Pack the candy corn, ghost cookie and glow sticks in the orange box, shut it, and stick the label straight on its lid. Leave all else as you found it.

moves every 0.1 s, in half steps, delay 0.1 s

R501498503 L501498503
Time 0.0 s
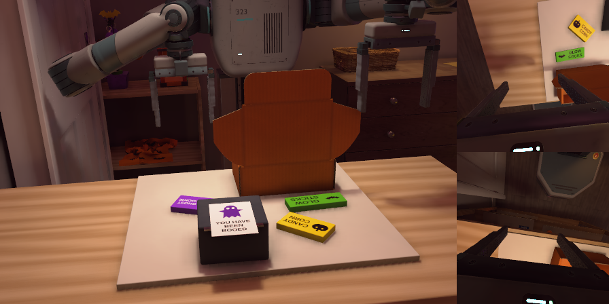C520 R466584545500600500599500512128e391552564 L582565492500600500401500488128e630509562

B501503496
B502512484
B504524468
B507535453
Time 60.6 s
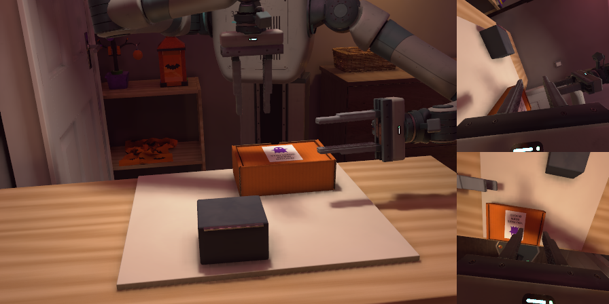C520 R508567504500600500401500490050e430512535 L540575482401502489496402517050e659575557

hold
hold
hold
hold
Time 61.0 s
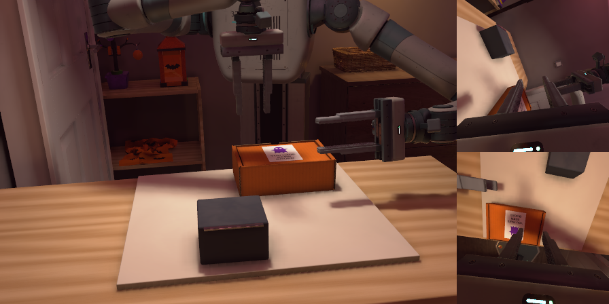C520 R508567504500600500401500490050e430512535 L540575482401502489496402517050e659575557

done
